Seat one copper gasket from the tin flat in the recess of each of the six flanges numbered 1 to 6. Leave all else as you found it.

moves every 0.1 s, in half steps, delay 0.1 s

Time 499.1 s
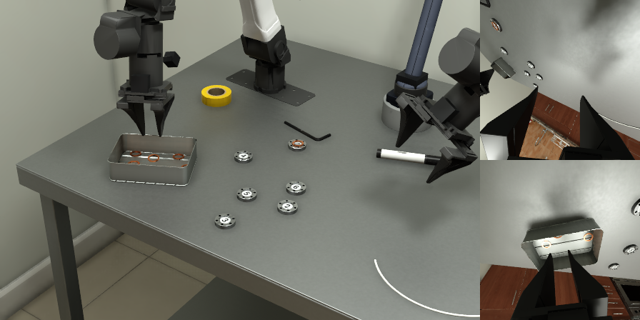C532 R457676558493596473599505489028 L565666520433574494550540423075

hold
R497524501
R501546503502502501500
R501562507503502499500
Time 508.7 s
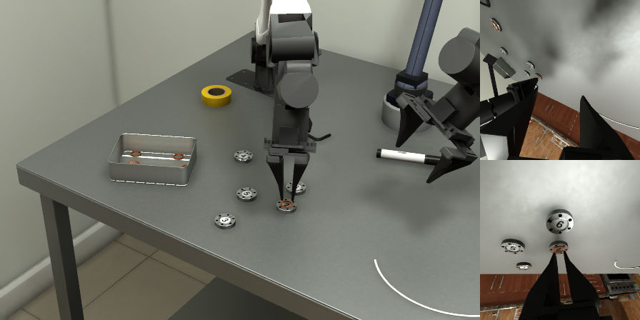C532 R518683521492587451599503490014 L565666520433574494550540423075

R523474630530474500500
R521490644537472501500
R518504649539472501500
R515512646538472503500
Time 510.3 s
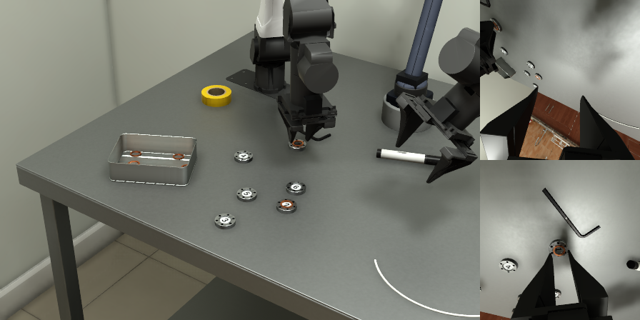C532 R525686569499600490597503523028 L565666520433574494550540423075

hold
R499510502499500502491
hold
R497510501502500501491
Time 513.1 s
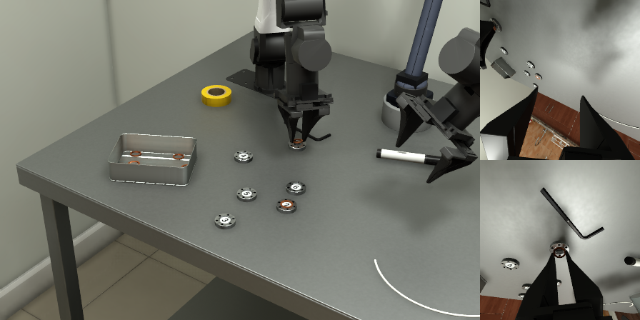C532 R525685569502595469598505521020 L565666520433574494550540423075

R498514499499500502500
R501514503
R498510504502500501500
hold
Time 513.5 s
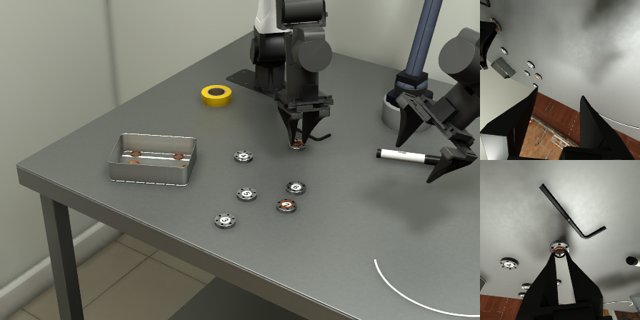C532 R525686568502595468597505522020 L565666520433574494550540423075

hold
R501506509
R501504513503500499500
R498502519
R500502520
R501504518
hold
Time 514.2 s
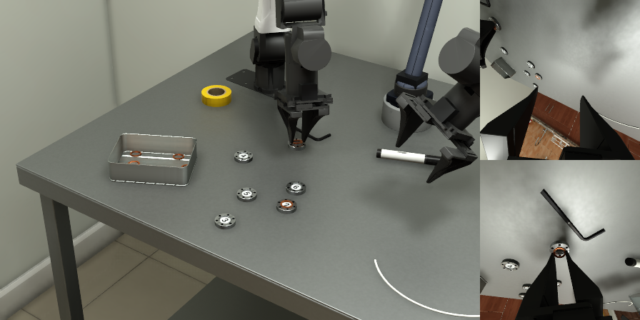C532 R525686570502595468598505522020 L565666520433574494550540423075

R501502509
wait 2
R501504509
R500504511503500499510
R502504512503500499508
R502504510
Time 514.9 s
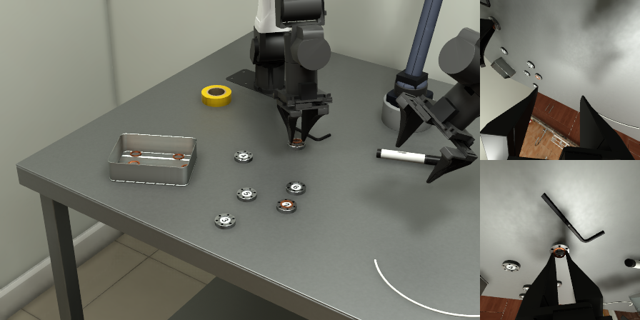C532 R525686570502595468598505521020 L565666520433574494550540423075

hold
R500502504
R502496494
R503492482502498496491
R504490480
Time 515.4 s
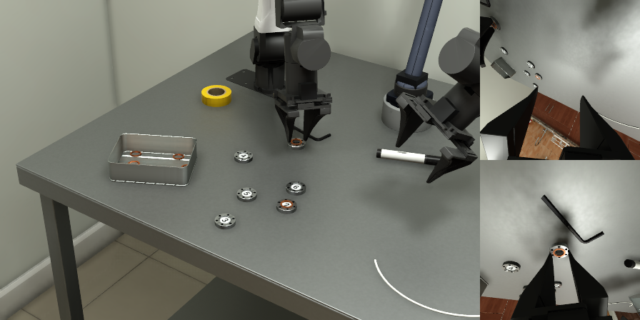C532 R525686570502595469598505521020 L565666520433574494550540423075

R502494486501500498495
hold
R498500499
R499502502498500499500
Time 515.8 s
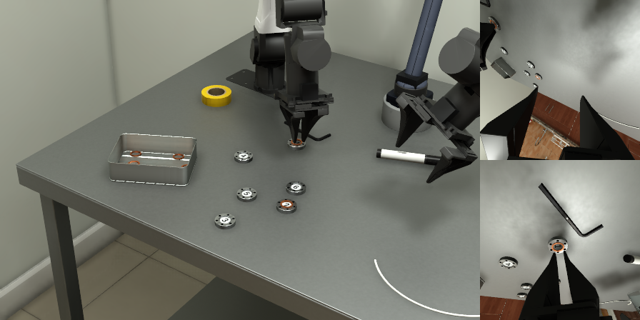C532 R525685568504595469598504522014 L565666520433574494550540423075

R499506506
R495510511
R496512515
R497510512
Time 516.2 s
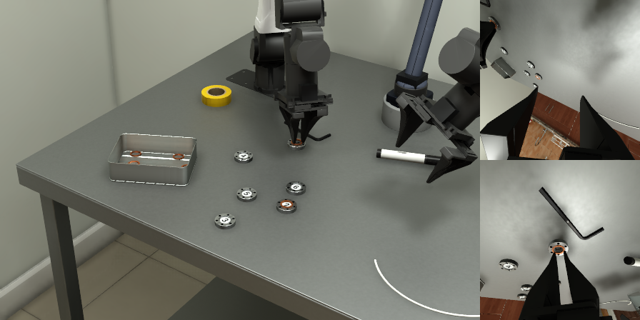C532 R525686569504595468598504522014 L565666520433574494550540423075

hold
hold
R488480503500502500500
R472452494498502499500
R435440483494508499500
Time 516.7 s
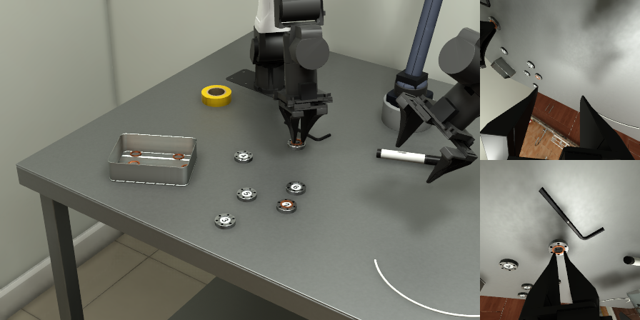C532 R525686569504594466598503521014 L565666520433574494550540423075

R398444474492512499514
R368458472492516499500
R355468472494518499500
R351478471494518499500
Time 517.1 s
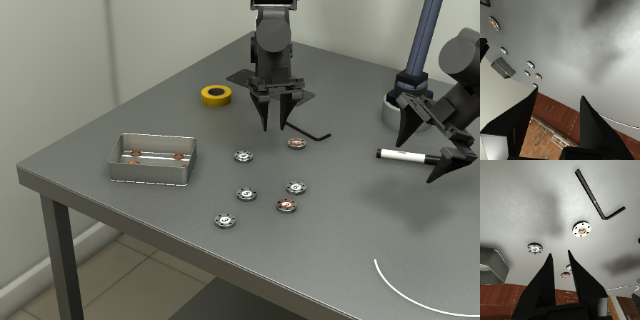C532 R510677566502593463599504515028 L565666520433574494550540423075

R349484472494518499500
R349488472494518499500
R350488475493518501500
R352490475491520501500
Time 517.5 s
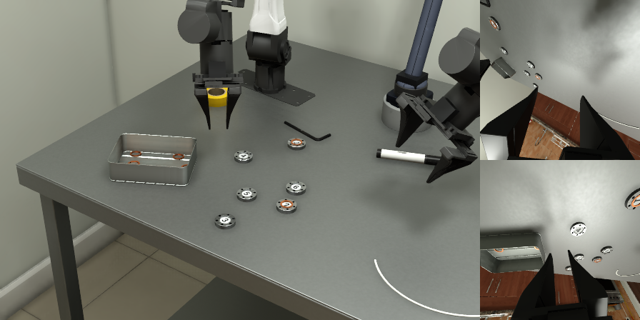C532 R484674560498591459600504504028 L565666520433574494550540423075

R357496478491520501500
R372504480493518501500
R392510482494514499500
R423516486496510500500
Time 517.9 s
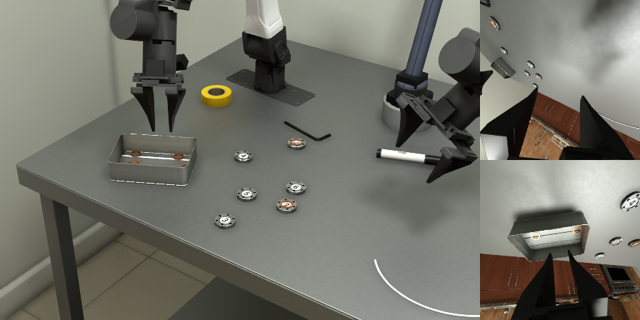C532 R460673556492589455600505493028 L565665520433574494550540423075

R447518490
R472514494
R486508496
hold
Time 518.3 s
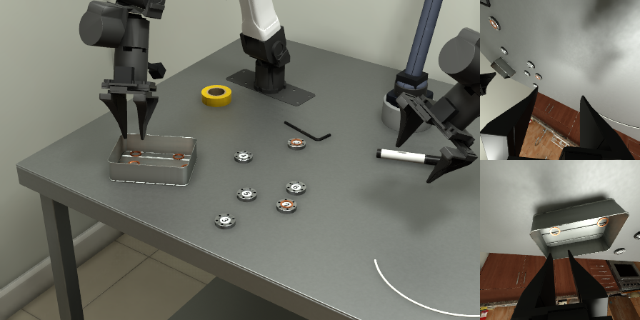C532 R449675554490588454599505489028 L565665520433574494550540423075

hold
R496526498498502499500
R499550502501502498500
R503566503
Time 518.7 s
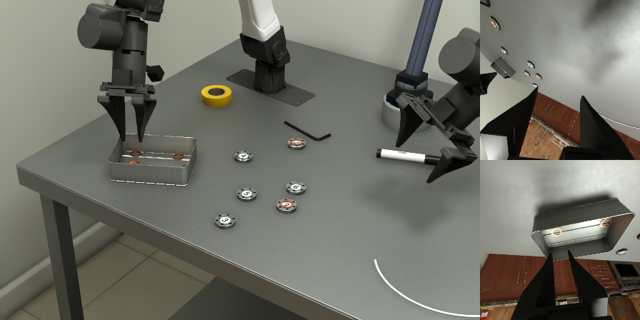C532 R449677554490588454599505488028 L565665520433574494550540423075

R502566505
R498552504
R499536502
R499522502
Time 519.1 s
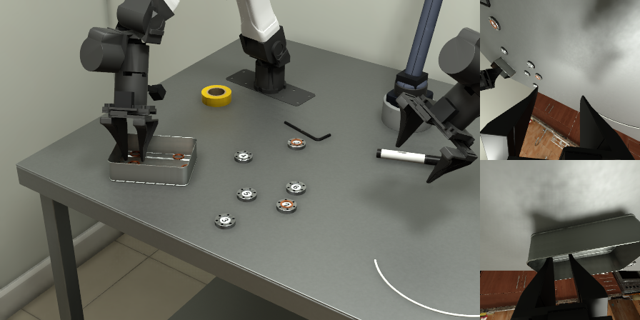C532 R449687554490589454599505488028 L565665520433574494550540423075

R501514503
hold
R500512504501500498491
hold
R503512503501500498491
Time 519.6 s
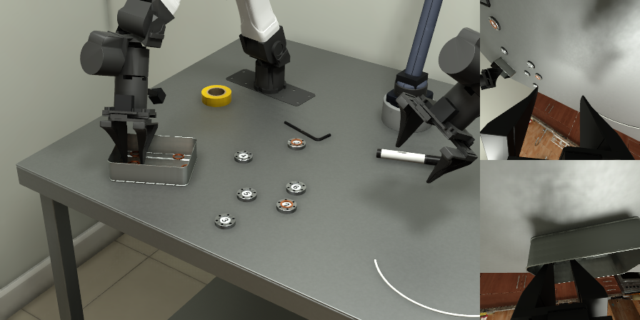C532 R449688554490588454599505488024 L565665520433574494550540423075

hold
hold
R502512505501502498491
hold
R505512504503500497500
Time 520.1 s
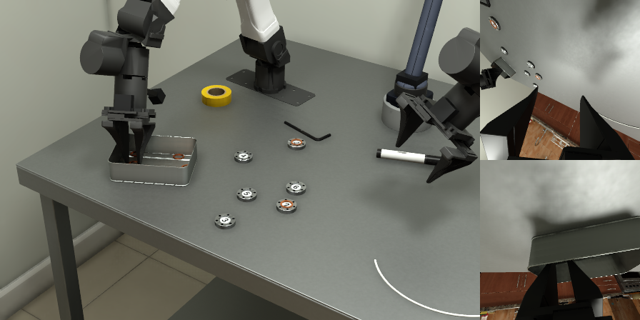C532 R449688554489588453599505487020 L565665520433574494550540423075

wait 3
R505480498500500500500
R510450487499500502500
R528428466497500503500
R549422443492500503500
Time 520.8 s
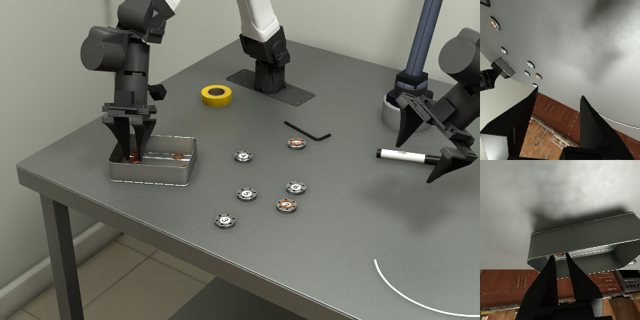C532 R450684553490588454599505488020 L565665520433574494550540423075

R568442423490500502500
R579466412489502500500
R587484409489502500500
R588492403488504502500 L501500498
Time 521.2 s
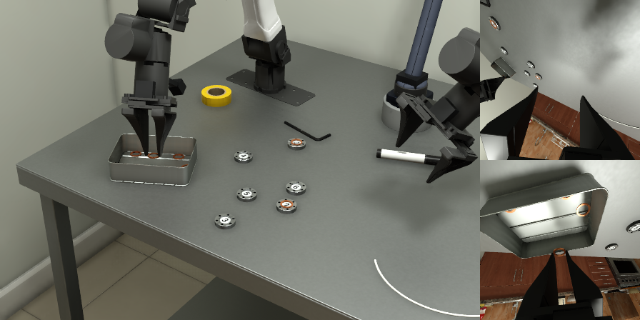C532 R462676540489586450599505487020 L565665520433574494550540423075

R591502400488502502500
R593510401489502500500
R592518402491502501500
R587524405491502501500
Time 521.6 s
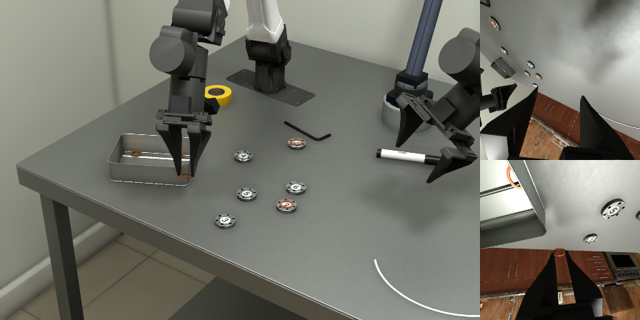C532 R477676524488582444599504485020 L565665520433574494551540423075

R575530417491502501500
R562534433
R542536457496500500500
R528534475
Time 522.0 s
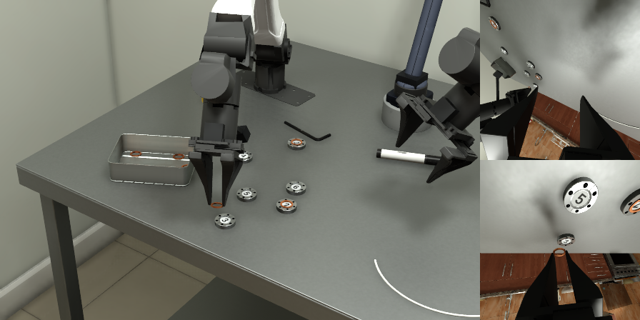C532 R490682511487580441599504484020 L565665520433574494551540423075

R514522488
hold
hold
hold
R503508499
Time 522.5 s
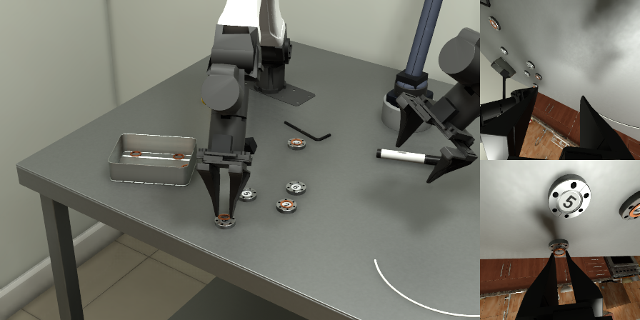C532 R492684508487579440599504484020 L565665520433574494551540423075

R503508497
R503512499
R502514501
R500512500500502500500
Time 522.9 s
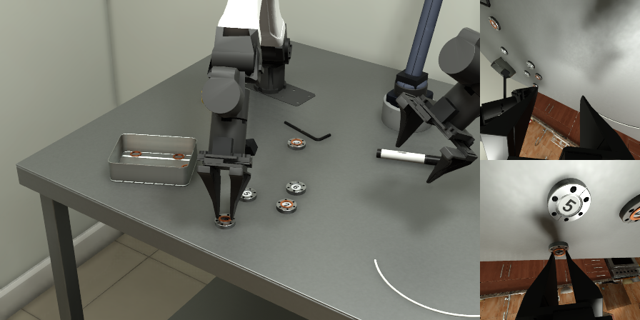C532 R492685508487579440599504484020 L565665520433574494551540423075

R502512501
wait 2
R499506506500500500500
R499502508
R501502513500500500500
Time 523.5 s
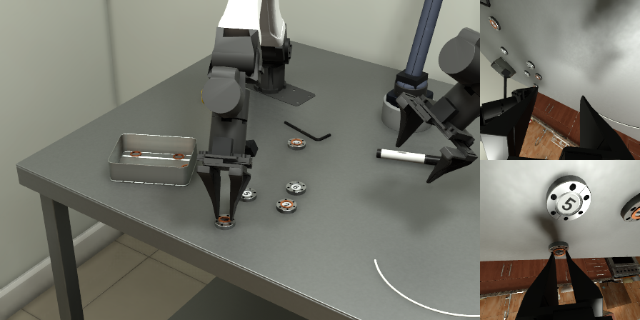C532 R492685508487578439599504483020 L565665520433574494551540423075

R503502514
R501502513
hold
hold
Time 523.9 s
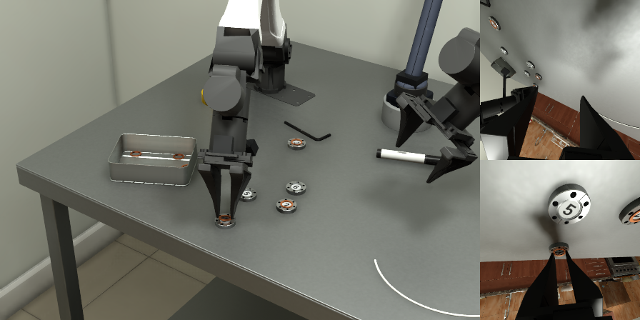C532 R492685509487578439599504483020 L565665520433574494551540423075

hold
R501502507
R501502509500500500510
R498502510502500501508
hold
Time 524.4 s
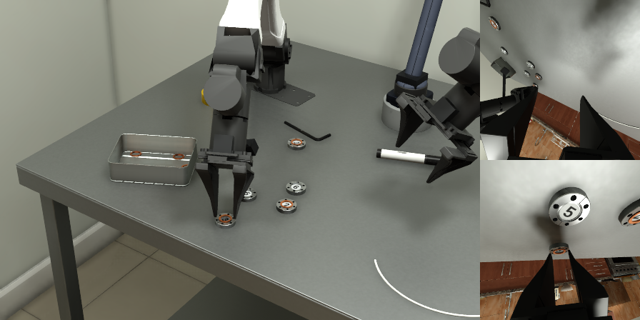C532 R492685510487578439599504483029 L565665520433574494551540423075

hold
R498500506
R498498495503500499500
R499494487503500499491
R498494484
R495498491502502501495
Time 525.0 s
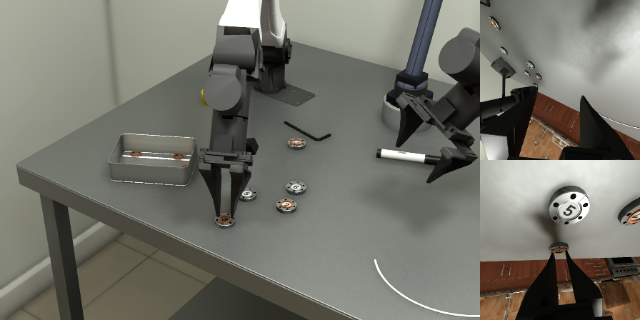C532 R492685509487578439599504484019 L565665520433574494551540423075

hold
hold
R498504504500500500500
R501504507498500499500
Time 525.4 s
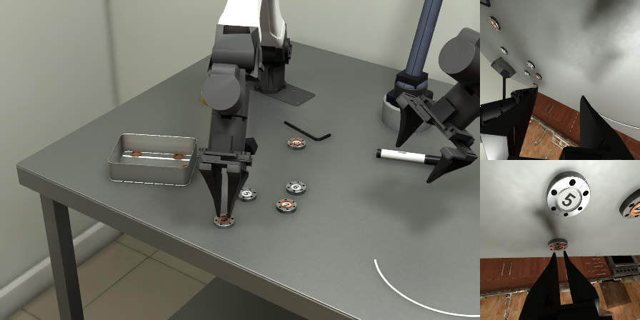C532 R491684508486578439598504483014 L565665520433574494551540423075

R505508513
R505510518
hold
hold
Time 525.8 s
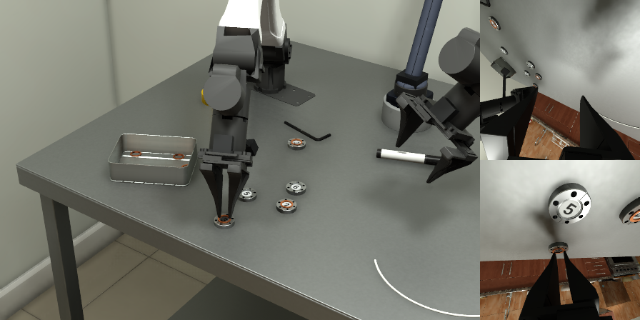C532 R492685509486577438598504483014 L565665520433574494551540423075

R503506508
hold
R499500508
R495476511
R490452518504498500500
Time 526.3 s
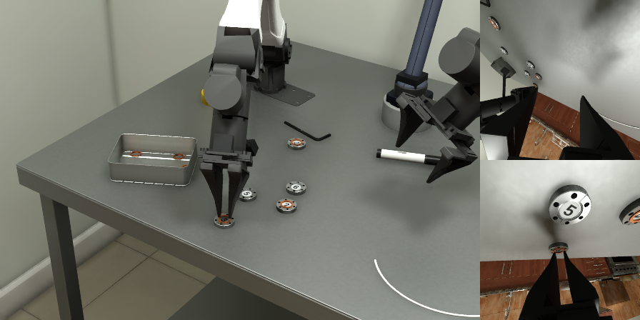C532 R491685510486577438598504483014 L565665520433574494551540423075

R475440542513498499500
R462440568521498496514
R452450592530498496500
R449462604535498495500
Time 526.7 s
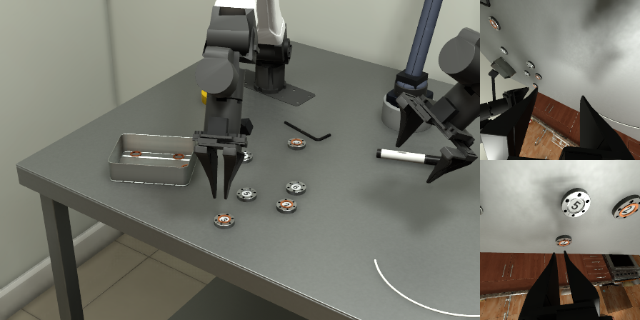C532 R488678516488582444599504484025 L565665520433574494551540423075

R448472610537498496500
R449478613537496494500
R446484616537498494500
R444490615537498496500
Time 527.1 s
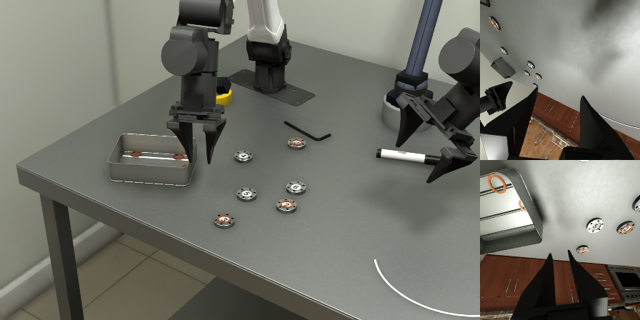C532 R479673535491593464599505487028 L565665520433574494551540423075

R450504607535498495500
R459514589530498496500
R472520564521498496500
R483526540514500497500
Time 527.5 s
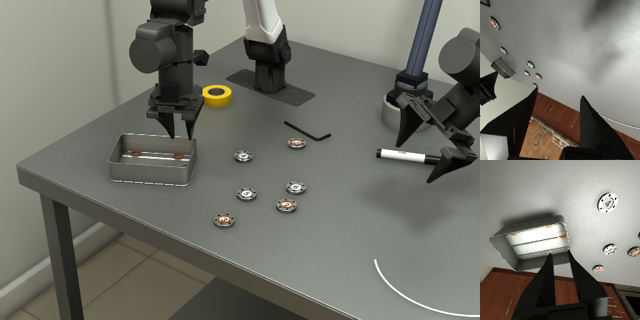C532 R471674553494598484599505489028 L565665520433574494551540423075

R492522523
hold
hold
hold
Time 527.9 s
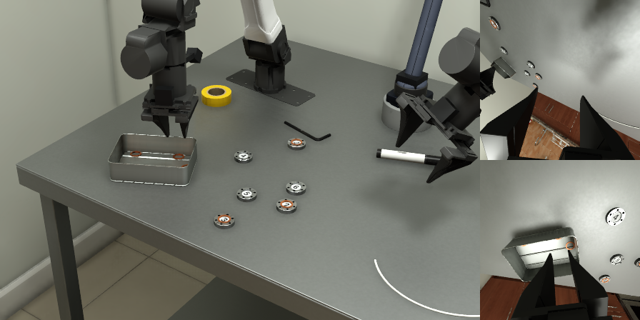C532 R469676558494599489599504489028 L565665520433574494551540423075

R497530507
R498550510
R500564511
R499562508
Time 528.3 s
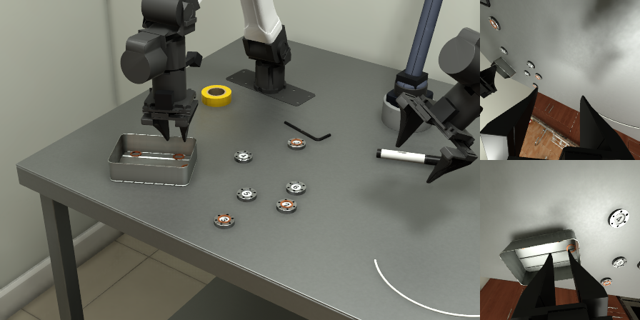C532 R468680559495599489599504489028 L565665520433574494551540423075

R498548506
R498534506
R500522504
R500516504
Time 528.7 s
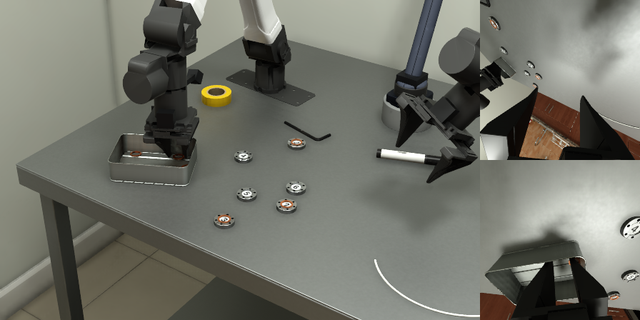C532 R469688559495599489599504489028 L565665520433574494551540423075

R498514506503498499491
hold
R500514504503500499491
hold
